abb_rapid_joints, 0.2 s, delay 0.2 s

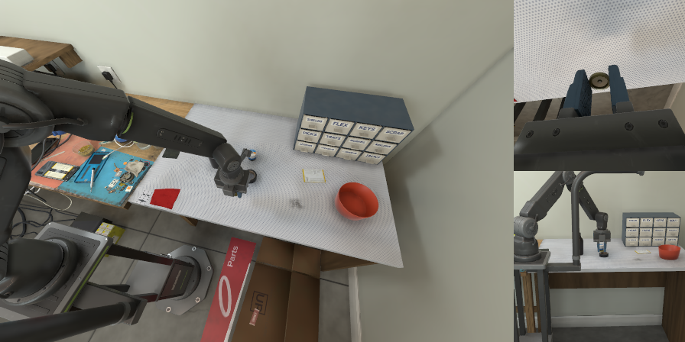R joints 42 46 94 0 40 -42, 325 -354 843, 0 0 -100, 0 -100 0, 25. Camera 88 -484 1373, 53 12 -84, 23 -97 0
MoveAbsJ [41.6,46.0,93.8,0.0,40.2,-41.7], vmax, fine, tool0;
g_MoveTo 25.0;

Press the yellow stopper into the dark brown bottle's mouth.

MoveAbsJ [33.6,40.5,92.7,0.0,46.8,-33.6], vmax, fine, tool0;
g_MoveTo 12.3;
